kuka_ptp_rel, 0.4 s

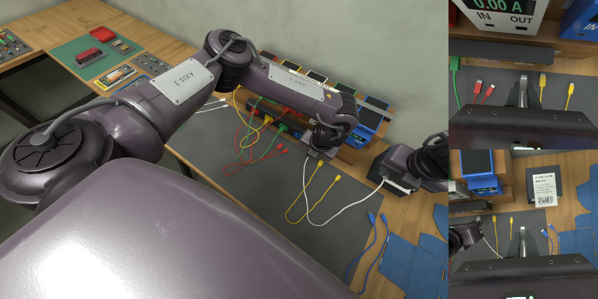R joints 102 42 -102 107 -75 -12 155, 534 -161 1018, 34 0 -94, -1 -100 0, 11. L joints 85 10 -109 74 -61 -17 154, 582 17 872, 34 0 -94, 0 -100 0, 14. Torso joints 777. Base. Camera 110 42 1472, 40 33 -85, 63 -78 0

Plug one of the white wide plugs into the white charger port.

R: GRIP(0.0)
L: PTP_REL {A1 -0.35, A2 -0.49, A3 0.02, A4 -3.00, A5 1.16, A6 1.00, A7 -2.27}
L: GRIP(0.2)
